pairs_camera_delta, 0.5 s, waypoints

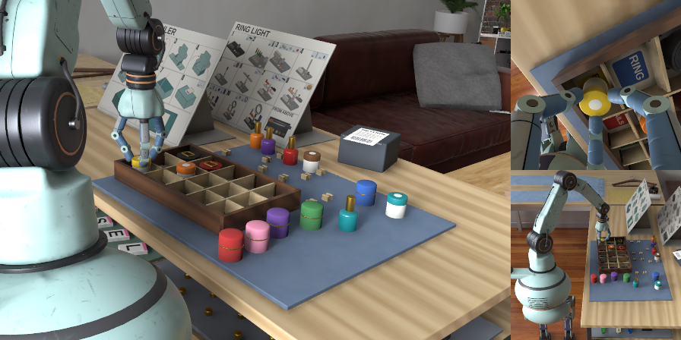R -239 -28 1292, -6 94 33, 98 12 -18, 33, tips 0 -25 146, 21 12 146, -21 12 146. Base. Camera 518, 6 -93 -36

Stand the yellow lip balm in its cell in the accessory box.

position x=-1 y=+4 z=+1 rotation rx=+0.1 ry=+0.0 rz=+0.0 grip=+8 thumb thumb_x=+0 thumb_y=-4 thumb_z=+0 index index_x=+3 index_y=+2 index_z=+1 middle middle_x=-3 middle_y=+2 middle_z=+0 | base forward=+0 left=+0 turn_left=+0.0
